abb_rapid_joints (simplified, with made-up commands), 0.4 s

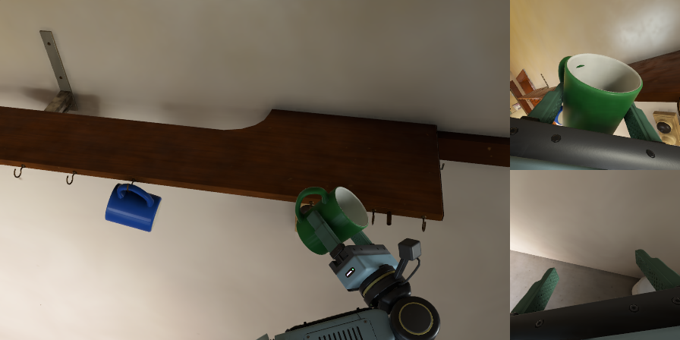R joints 17 48 -9 135 -131 79 19, 444 -249 1263, 69 30 -66, 41 -91 1, 110. L joints 156 37 -109 110 -136 106 43, 427 287 1775, 75 65 14, 59 -54 -60, 76. Torso joints 542. Camera -138 274 2421, 71 17 -69, 21 -98 -4
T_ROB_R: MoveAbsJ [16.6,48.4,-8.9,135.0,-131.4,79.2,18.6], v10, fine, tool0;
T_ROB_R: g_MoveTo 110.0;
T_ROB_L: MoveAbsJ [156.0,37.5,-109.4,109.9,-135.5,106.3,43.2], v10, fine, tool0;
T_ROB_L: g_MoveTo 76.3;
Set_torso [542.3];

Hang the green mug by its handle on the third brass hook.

T_ROB_R: MoveAbsJ [16.5,48.4,-8.9,135.0,-131.5,79.1,18.7], v10, fine, tool0;
T_ROB_L: MoveAbsJ [157.7,47.1,-119.6,128.3,-145.2,104.4,37.2], v200, fine, tool0;
T_ROB_L: g_MoveTo 66.4;
